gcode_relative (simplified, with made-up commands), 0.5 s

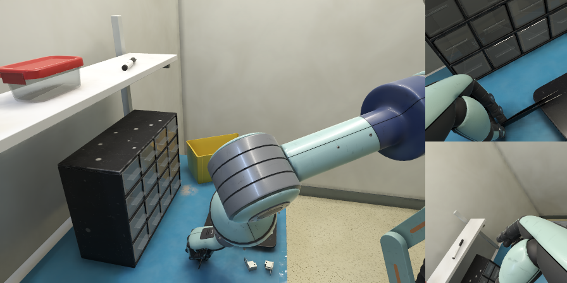R 399 84 702, 25 89 -39, 90 -36 -24, 96, tips 15 -12 123, 21 106 124, 4 106 125, -13 107 122. L 410 472 18, 17 -6 -98, -71 -70 -8, 0, tips 15 -40 125, 24 -54 126, 6 -55 125, -10 -40 63. Camera -94 768 638, 76 -49 -43, -54 -84 0

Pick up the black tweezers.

T2 G91 G1 X-3.2 Y-16.8 Z45.9 A5.2 B6.3 C1.1 S0.1
